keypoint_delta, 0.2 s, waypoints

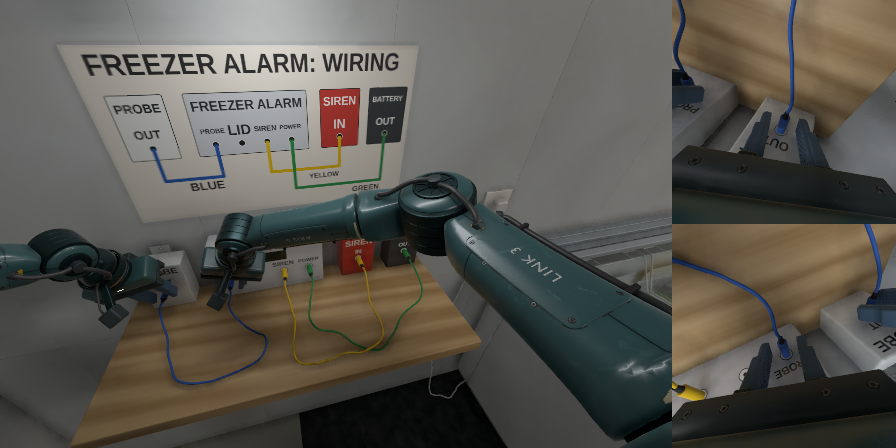R -233 433 414, -37 87 34, -92 -31 -23, 34. L -369 433 381, 10 89 44, -95 22 -23, 34. Base. Camera 496, 0 56 83, 100 0 0

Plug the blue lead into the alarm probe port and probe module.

R501494496 L501494496 B500500500
